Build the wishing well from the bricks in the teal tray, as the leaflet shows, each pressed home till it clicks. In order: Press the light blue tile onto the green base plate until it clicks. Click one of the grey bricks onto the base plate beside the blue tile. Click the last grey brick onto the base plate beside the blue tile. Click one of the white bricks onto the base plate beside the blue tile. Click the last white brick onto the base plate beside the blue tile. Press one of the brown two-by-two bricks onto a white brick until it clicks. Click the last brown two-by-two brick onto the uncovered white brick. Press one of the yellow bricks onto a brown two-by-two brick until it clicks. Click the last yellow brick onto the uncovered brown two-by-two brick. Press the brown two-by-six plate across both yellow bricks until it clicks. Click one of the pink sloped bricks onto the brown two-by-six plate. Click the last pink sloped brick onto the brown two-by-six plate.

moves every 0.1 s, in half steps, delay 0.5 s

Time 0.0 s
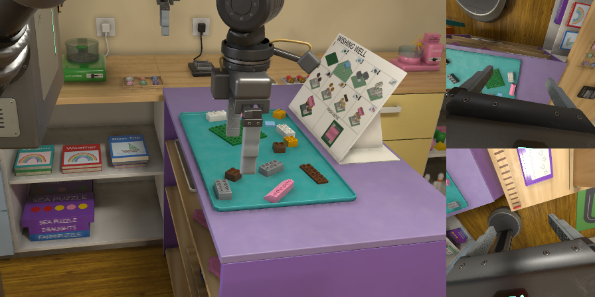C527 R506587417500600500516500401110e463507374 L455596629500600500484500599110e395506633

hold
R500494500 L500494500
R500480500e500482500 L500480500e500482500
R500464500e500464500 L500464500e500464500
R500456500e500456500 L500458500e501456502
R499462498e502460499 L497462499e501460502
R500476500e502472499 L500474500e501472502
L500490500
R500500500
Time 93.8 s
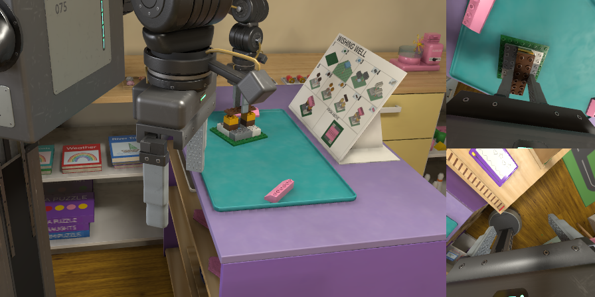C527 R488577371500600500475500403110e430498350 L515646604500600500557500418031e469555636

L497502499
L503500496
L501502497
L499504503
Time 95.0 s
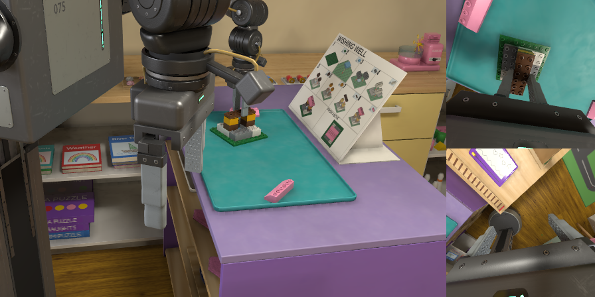C527 R487577371500600500475500403110e430498350 L515649604500600500557500418031e470556636

L500502500500500500510
L500500500500500500509
hold
hold
L500496500
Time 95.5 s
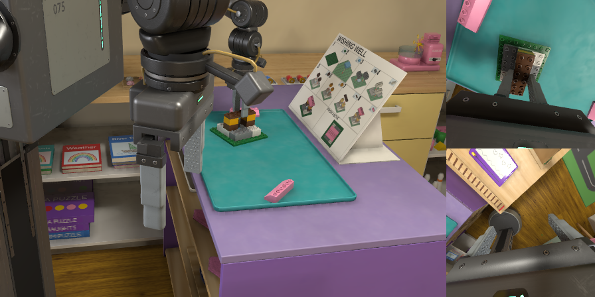C527 R487577371500600500475500403110e430498349 L515649603500600500557500418031e470556636

L501478502
L501460506500494500500
L503458523501480502500
L504468543501464502540
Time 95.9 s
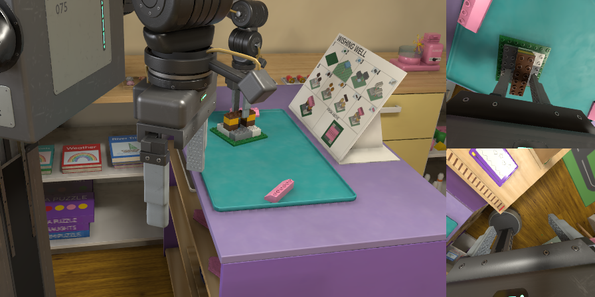C527 R488577371500600500475500403110e430498350 L515649604500600500557500418040e470556636

L506488557500454500540
L508508565500450500540
L507516568500448500540
L507516568500446500540
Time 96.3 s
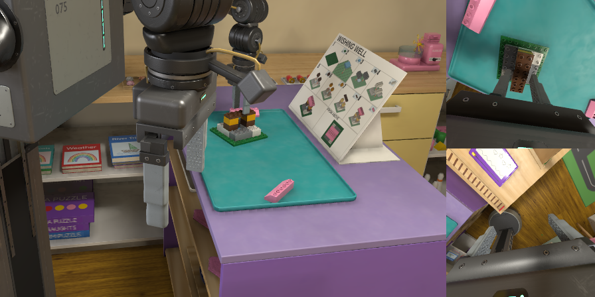C527 R488577371500600500475500403110e430498350 L515645604501600500559500419040e468555636

L508516565500446500500
L506516566500448500500
L508516565502448499500
L508518565502448499500
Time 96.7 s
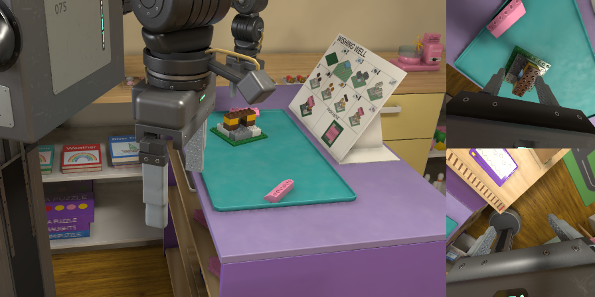C527 R487577371500600500475500403110e430498350 L516642615500600500580500440070e464555638

L508528556500452500500
L506538548500456500500
L504542530502470499500
L500538513502486499500
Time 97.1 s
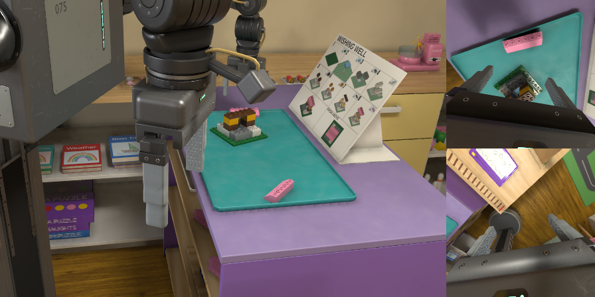C527 R488577371500600500475500403110e430498350 L518645629500600499597500475110e463555638

L500524504
hold
hold
hold
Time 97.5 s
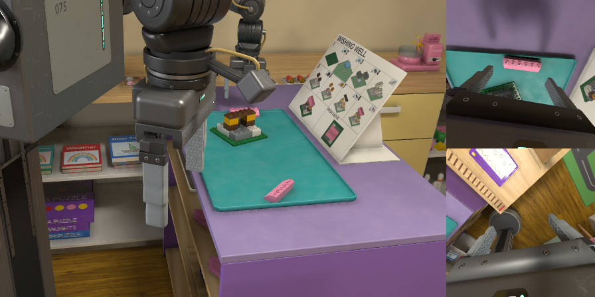C527 R488577371500600500475500403110e430498350 L519650640500600499600500507110e465556638

hold
hold
hold
L499514498
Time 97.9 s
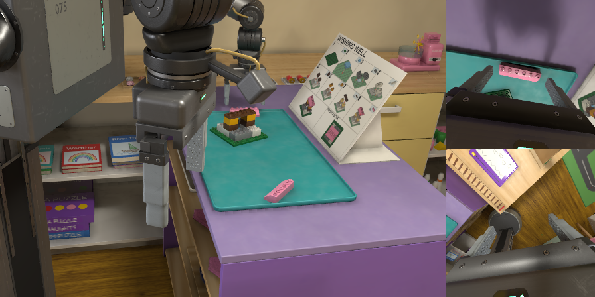C527 R488577371500600500475500403110e430498350 L520657643500600500599500517110e467557637

L499530498
L499532498
L500524500
L502512499
L500504500
hold
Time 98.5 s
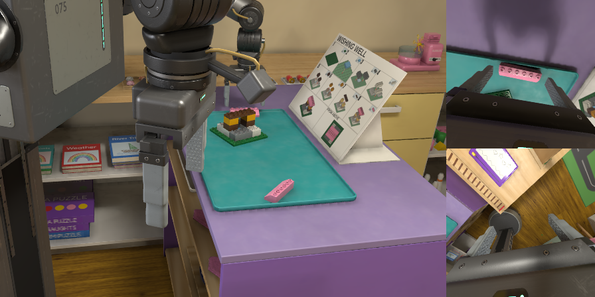C527 R487577371500600500475500403110e430498350 L520658643500600500599500517110e467557637

L498500501500500500477
L500500500
hold
hold
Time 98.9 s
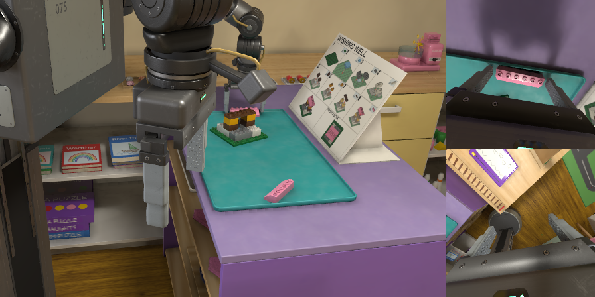C527 R488577371500600500475500403110e430498350 L520663643500600500599500517110e470558636

hold
hold
hold
L500500500500500500490
hold
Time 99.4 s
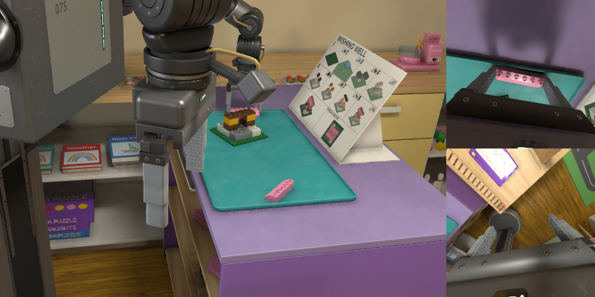C527 R488577371500600500475500403110e430498350 L520663643500600500599500517095e470558636

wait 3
L498482496
L498462492500496500500
L497444472500488500500
L494440452500480500500
L493444432500476500500
L492450417498476501500
L492454412499476503500
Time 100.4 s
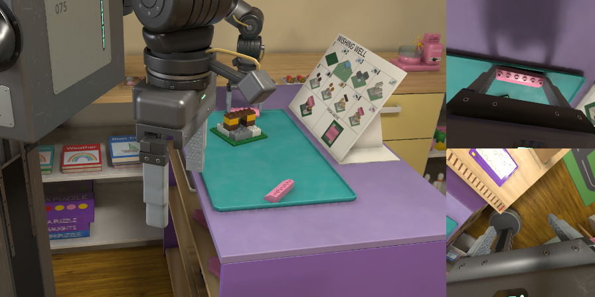C527 R488577371500600500475500403110e430498350 L520662642500600500599500517094e469558636

L493454410499476503500
L493456410498476501500
L492458412498476501500
L492478421498476501500
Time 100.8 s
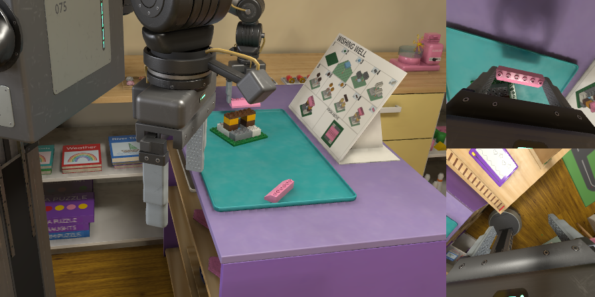C527 R487577371500600500475500403110e430498350 L519650634501600500596499529094e464555638

L494500434498480501500
L496520460499488503500
L498528483
L501524497500498500500
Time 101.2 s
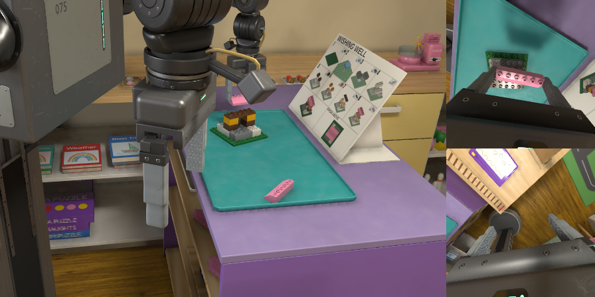C527 R488577371500600500475500403110e430498350 L517640615501600500589499545094e464554638

L500512500
hold
hold
L500500500
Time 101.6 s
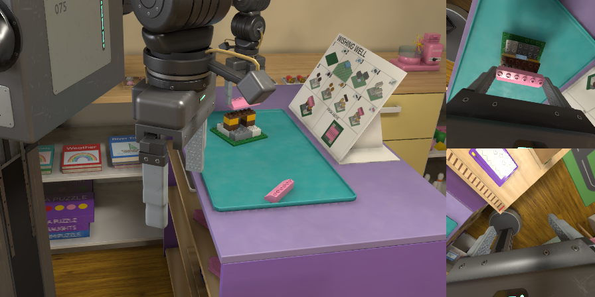C527 R488577371500600500475500403110e430498350 L516639602500600500582500557094e469555636

hold
hold
hold
hold
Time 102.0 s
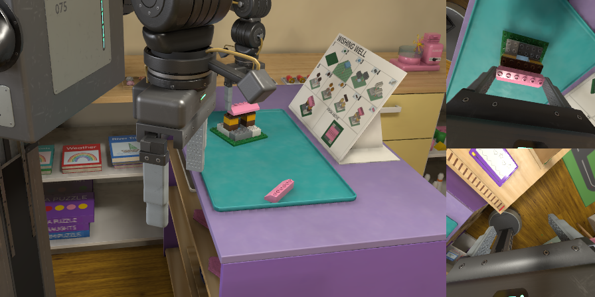C527 R488577371500600500475500403110e430498350 L516642602500600500582500558094e470555636

L497506499
L497512499
L498514501
L501512502
L504504498
L505502497
